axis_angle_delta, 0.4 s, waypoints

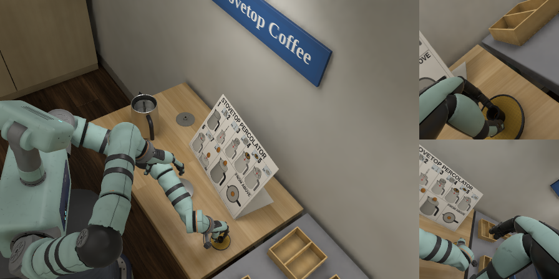R 405 -12 436, 0 0 -100, 100 0 0, 81, tips 13 -10 103, 18 89 104, 3 90 105. L 609 -51 18, 9 -15 -98, -89 -45 -1, 10, tips 12 -24 104, 13 -55 105, 5 -37 57. Base. Camera 389 -668 1390, 14 62 -77, 99 -13 7

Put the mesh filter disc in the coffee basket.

right position: 0.0 0.0 0.0; rotation: -0.69 -0.72 0.02 0.1
left position: 0.0 0.2 2.2; rotation: -0.01 0.31 0.95 0.7; gripper: 0.0; thumb: 0.1 -0.8 -0.2; index: 0.1 0.7 -0.2; middle: 0.0 0.0 -0.3
base: 0.0 0.0 -0.1
